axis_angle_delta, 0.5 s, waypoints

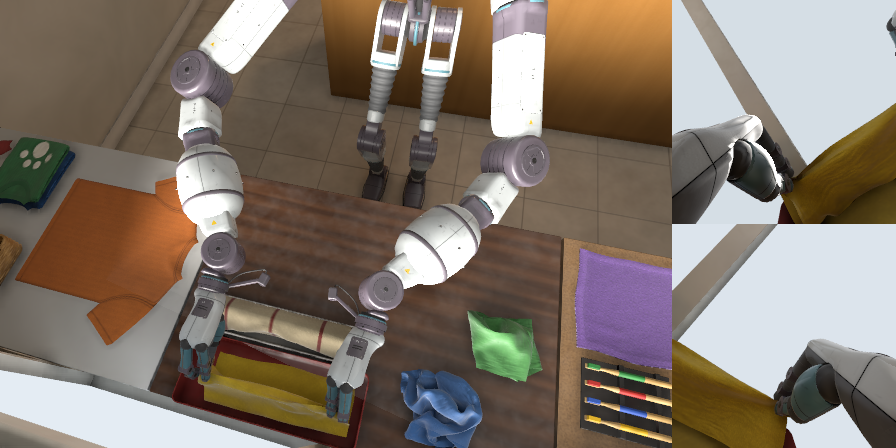R 1075 -244 894, 70 0 -71, 71 0 70, 0, tips 21 48 154, 30 61 154, 6 59 153. L 1072 48 886, 71 -4 -71, -70 5 -71, 0, tips 20 -46 154, 30 -62 155, 4 -60 154. Base. Camera 1101 118 1812, -42 -17 -89, -26 96 -7

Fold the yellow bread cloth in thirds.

right position: 3.0 -0.1 0.6; rotation: 0.02 -1.00 0.01 8.5; thumb: 0.4 3.3 -1.4; index: -0.2 -1.9 -0.9; middle: 0.1 -0.7 -0.4
left position: 2.5 -0.1 1.0; rotation: -0.07 -1.00 -0.01 7.1; thumb: 0.5 -3.4 -1.4; index: -0.2 2.1 -0.9; middle: 0.2 0.8 -0.5
base: 0.0 0.0 0.0
